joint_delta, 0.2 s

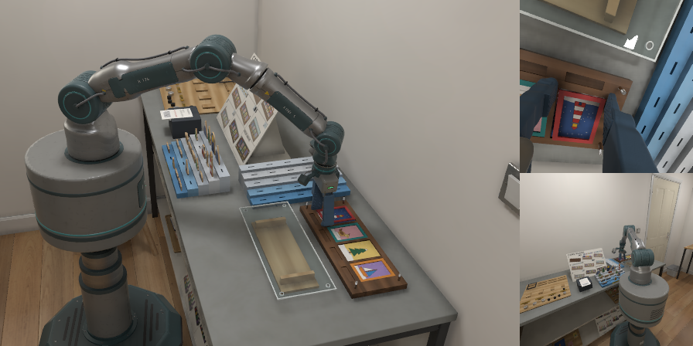R joints 19 62 65 7 56 -31, 691 -200 31, -2 12 -99, -14 98 12, 73. Torso joints 194. Base. Camera 305 -1520 974, 13 84 -52, 99 -14 3

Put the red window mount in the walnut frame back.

R500500499500501500501 B500500500
